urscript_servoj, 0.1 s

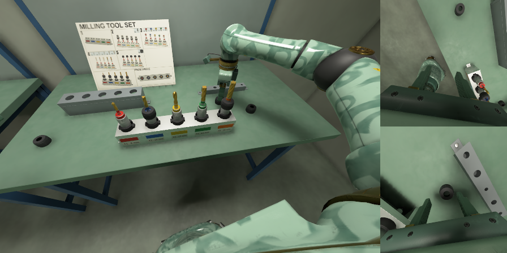R joints 105 45 -92 77 126 -109 11, 607 -314 61, -1 0 -100, 83 -56 -1, 62. L joints 148 60 -109 110 -106 124 -131, 448 299 247, 0 -2 -100, 69 -73 1, 58. Torso joints 212. Base. Camera 196 -24 419, 59 -20 -78, -32 -95 0
servoj([1.8343, 0.7851, -1.6011, 1.3413, 2.2073, -1.9044, 0.1911]) # right
rq_move(110) # right
servoj([2.5862, 1.0414, -1.9105, 1.9192, -1.8510, 2.1729, -2.2842]) # left
rq_move(121) # left
set_torso([0.212])
set_base([0.000, 0.000, 0.0000])

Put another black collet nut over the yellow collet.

servoj([1.8032, 0.7803, -1.5804, 1.3238, 2.1640, -1.8763, 0.1025]) # right
servoj([2.6874, 1.1604, -2.0063, 1.9035, -1.9613, 2.2910, -2.4233]) # left
set_base([0.000, 0.000, 0.0001])
